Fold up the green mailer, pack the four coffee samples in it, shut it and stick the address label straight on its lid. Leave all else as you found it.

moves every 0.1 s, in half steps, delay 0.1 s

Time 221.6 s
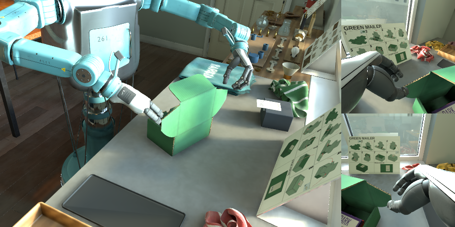C533 R498623430552572546567499426026t515526625i521567625m504567625e387581443 L564623488448571453432500574026t515474624i521433625m504432625e550595598

hold
hold
hold
hold
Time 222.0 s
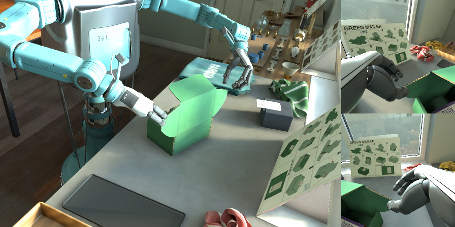C533 R499623429553571547567499426026t515526625i521567625m504567625e387581443 L564623489448571453432500574026t515474624i521433625m504432625e550595598

R519522515500498500500 L485522484499500502500
R538542528501498503500 L472542470
R537542526 L473542472
R521526516500500500500 L483526484
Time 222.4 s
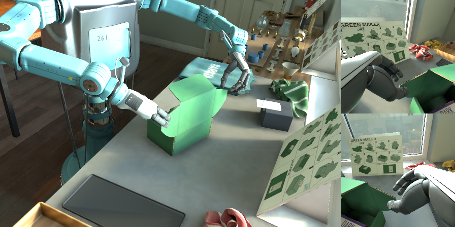C533 R503628433552571548568500427026t515526625i521567625m504567625e391582443 L561628485447570452433500574026t515474624i521433625m504432625e549597596

R507512510 L490510493
hold
hold
Rt500504500i500498500m500497500 L500502500t500498500i500502500m500502500
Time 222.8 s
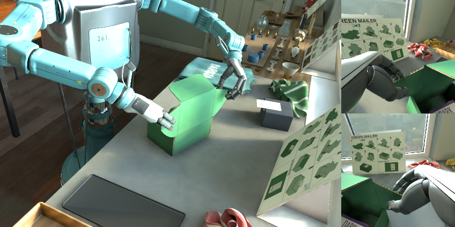C533 R506631435552571548568500427026t515526625i521567625m504567625e394583443 L558631483448570452432500574026t515474624i521433625m504432625e548598594

R500500500t500506500i500495500m500495500 Lt500496500i500505500m500504500
Rt500506500m500495500 Lt500496500
Rt500506500i500495500m500495500 Lt500496500i500505500m500504500
Rt500505500i500495500m500495500 Lt500496500i500505500m500504500
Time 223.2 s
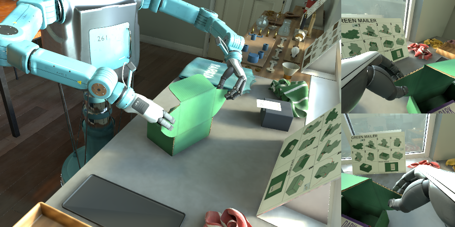C533 R506631435552571548568500427017t515531625i521564625m504563625e394583443 L558631483448570452432500574019t515471624i521437625m504436625e548599594

Rt500505500i500495500m500495500 Li500505500m500504500
Rt500505500i500495500m500494500 Lt500496500i500505500m500504500
Rt500505500i500495500m500494500 Lt500496500i500505500m500504500
Rt500506500i500495500m500494500 Lt500496500i500505500m500504500
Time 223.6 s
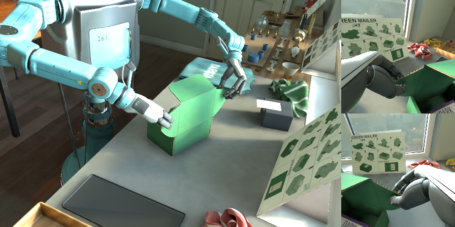C533 R506631435552571548568500427004t516538625i521557625m504556626e394583443 L558631483447570452432500574009t515466624i521443626m504441625e548599594

Rt500504500i500494500 Lt500496500i500506500m500504500
Rt500505498i500498499m500498499 Lt500496500i500504500m500504500
Rt501511495i499495497m500496497 Lt500496500i500500499m500504500
Rt501517493i499493496m501495496 Lt500501500m500504500
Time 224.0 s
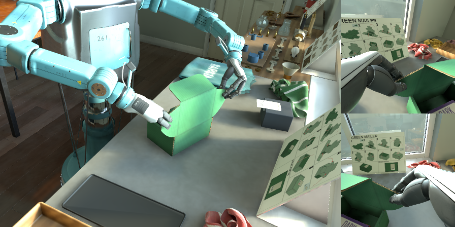C533 R506631435552571548568500427000t515539625i522554626m504554626e394583443 L558631483448570452432500574001t515462625i521447626m504446625e548598594

Rt501518493i499492496 Lt500494498i499507498m500500499
Rt501516494m501494497 Lt501489496i499512497m500502498
Lt501484494i499514496m501503498
Ri499491497
